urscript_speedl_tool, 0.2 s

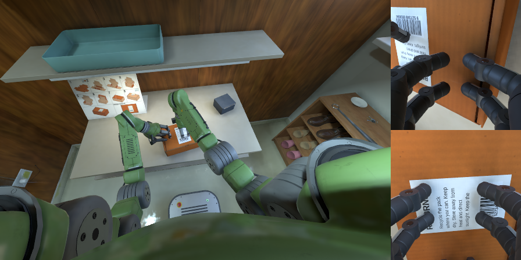R -70 679 400, 2 100 -6, 32 -6 -95, 47, tips 18 -33 147, 18 30 147, -18 30 146, -18 -34 147. L -170 677 367, 50 85 17, -80 53 -26, 13, tips 18 14 147, 18 -14 147, -18 -14 146, -18 14 147. Base. Camera 782, 0 86 51, 100 0 0

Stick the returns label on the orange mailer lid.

speedl(in_tool([0.005, 0.094, 0.007, 0.00, 0.00, 0.00]), a=5) # right
rq_move(161) # right
set_thumb([0.000, 0.012, -0.003]) # right
set_index([0.000, 0.000, 0.000]) # right
set_middle([0.000, 0.000, 0.000]) # right
set_ring([0.000, 0.000, 0.000]) # right
speedl(in_tool([0.001, -0.001, 0.001, 0.00, 0.00, 0.00]), a=5) # left
rq_move(217) # left
set_thumb([0.000, 0.002, -0.005]) # left
set_index([0.000, 0.000, 0.000]) # left
set_middle([0.000, 0.000, 0.000]) # left
set_ring([0.000, 0.000, 0.000]) # left
set_base([0.000, 0.000, 0.00])
